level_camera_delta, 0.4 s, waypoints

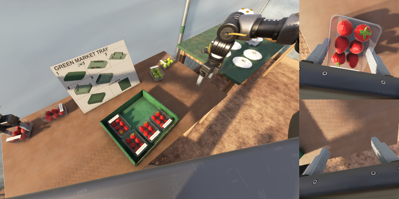R 315 499 492, 0 100 0, 81 0 58, 91. L -698 623 234, -1 100 -1, 95 1 30, 78. Base. Camera 660, 0 82 58, 100 0 0

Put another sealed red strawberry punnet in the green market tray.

R500500500500500500500 L506421501500500500498 B500500500
